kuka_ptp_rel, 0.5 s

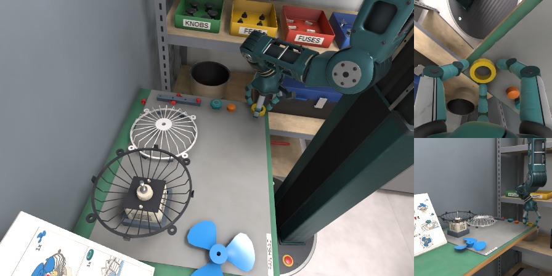R joints 51 -12 92 -35 -100 -60, 146 -178 21, 0 0 -100, 98 17 0, 62, tips 0 -39 152, 34 20 153, -34 19 152. Torso joints 840. Base. Camera 373 426 578, -6 -63 -77, -100 0 8

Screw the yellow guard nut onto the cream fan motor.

GRIP(33.9)
SET_thumb({thumb_x 0.0, thumb_y 10.0, thumb_z 0.1})
SET_index({index_x -7.7, index_y -5.1, index_z -0.1})
SET_middle({middle_x 7.1, middle_y -3.8, middle_z -0.1})
